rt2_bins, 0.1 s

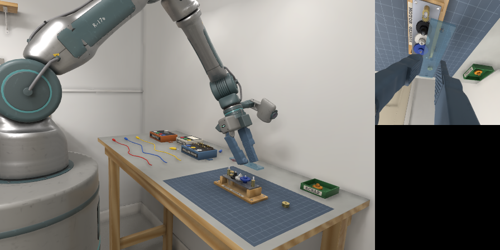R 625 -89 105, 16 -45 -88, 99 3 16, 28. Base. Camera 35 -644 344, 52 84 -17, 85 -52 4

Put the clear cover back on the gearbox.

0 125 128 124 128 128 128 254 128 128 128
